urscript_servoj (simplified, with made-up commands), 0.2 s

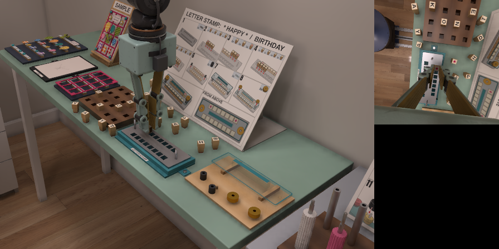R joints 13 50 99 0 31 -102, 818 -178 55, 0 0 -100, 100 0 0, 16. Torso joints 146. Camera 269 -940 615, 57 64 -52, 76 -65 4
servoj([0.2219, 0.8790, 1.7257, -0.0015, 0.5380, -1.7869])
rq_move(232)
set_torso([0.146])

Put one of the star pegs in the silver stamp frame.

servoj([0.2220, 0.8799, 1.7262, -0.0014, 0.5358, -1.7870])
rq_move(210)
